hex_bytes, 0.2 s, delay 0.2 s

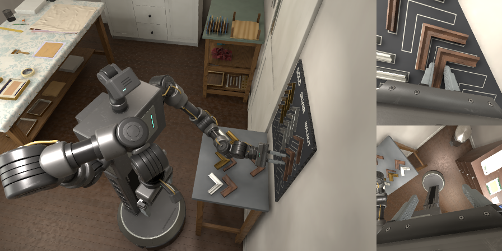R -99 722 291, 0 100 0, -49 0 -87, 110. L 434 999 578, 91 -18 -36, -14 71 -69, 25. Base. Camera 2198, -1 79 62, 100 1 0

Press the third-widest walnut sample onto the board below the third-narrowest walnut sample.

8008008008008008000007FE80080A800800800A37800800800
